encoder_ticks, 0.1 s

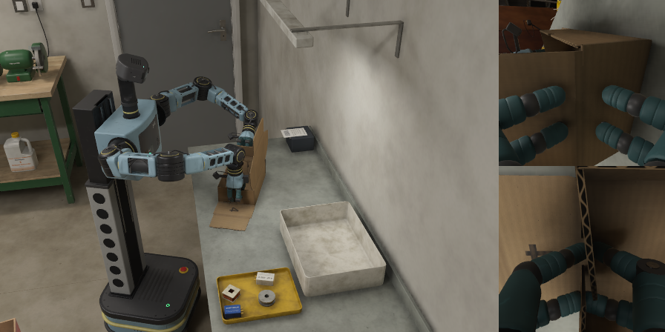R joints 105 23 -112 90 -77 73 152, 490 -71 20, 1 0 -100, -1 100 0, 0, tips 19 0 127, 19 14 130, -19 6 104, -19 -5 104. L joints 90 68 -107 97 -21 57 85, 467 163 78, 1 -91 -41, 1 41 -91, 28, tips 19 23 110, 19 -20 108, -19 -20 108, -19 20 108. Torso joints 634. Base. Camera 903 -1667 1222, -18 83 -53, 98 20 -2
3238,2315,771,3077,1176,2884,3776,0,19,0,127,19,14,130,-19,6,104,-19,-5,104,3076,2826,835,3157,1811,2693,3020,28,19,23,110,19,-20,108,-19,-20,108,-19,20,108,634,0,0,2048

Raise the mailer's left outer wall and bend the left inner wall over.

3227,2309,767,3065,1178,2883,3768,0,19,8,123,19,4,126,-19,-12,89,-19,13,89,3094,2813,828,3179,1779,2666,3064,39,19,26,111,19,-38,112,-19,-30,112,-19,27,111,634,0,0,2048
